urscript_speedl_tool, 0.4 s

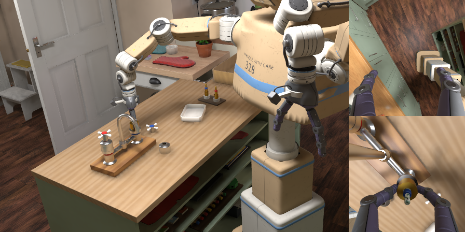R -276 893 1715, 0 100 0, -24 0 97, 35, tips 0 -25 145, 0 26 146. L 239 531 876, -2 100 -1, -49 0 87, 126, tips 0 75 146, 0 -74 147. Base. Camera 1015, -5 45 89, 99 10 0

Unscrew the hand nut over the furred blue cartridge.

speedl(in_tool([-0.001, -0.001, -0.001, 0.00, 0.00, 0.00]), a=5) # right
rq_move(171) # right
set_thumb([0.000, -0.108, 0.052]) # right
set_index([0.000, 0.141, 0.083]) # right
speedl(in_tool([0.000, -0.001, 0.000, 0.00, 0.00, 0.00]), a=5) # left
rq_move(0) # left
set_thumb([0.000, 0.000, 0.000]) # left
set_index([0.000, 0.000, 0.000]) # left
set_base([0.000, 0.000, 0.000])
